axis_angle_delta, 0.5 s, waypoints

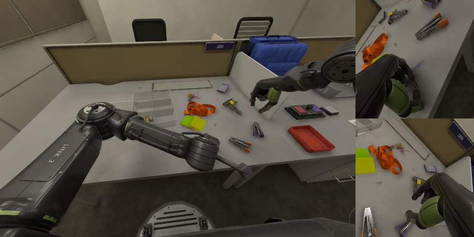R 402 -332 161, 0 0 -100, 99 17 0, 14, tips 15 27 124, 15 67 125, 6 44 74, -10 40 66, -21 39 60. L 308 -152 -4, 1 -1 -100, -83 56 -2, 12, tips 17 -27 106, 18 -65 108, 6 -44 74, -10 -40 66, -21 -39 60. Base. Head -6 46. Camera 101 -11 441, 69 -7 -72, -10 -100 0

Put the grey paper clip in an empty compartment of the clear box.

right position: 0.0 0.1 0.0; rotation: -0.26 0.77 0.58 0.3; gripper: 1.3; thumb: 0.0 0.0 0.0; index: 0.0 -0.1 0.0; middle: 0.0 -0.1 0.0; ring: 0.0 0.0 -0.1; little: 0.0 0.0 0.0
left position: -0.1 0.1 -0.2; rotation: 0.95 -0.09 0.28 0.5; gripper: 0.0; thumb: 0.1 -0.4 -0.1; index: 0.1 0.3 -0.1; middle: 0.0 0.0 -0.5; ring: 0.0 0.0 -0.5; little: 0.1 -0.1 -0.4
base: 0.0 0.0 0.0
head: 0.1 0.0
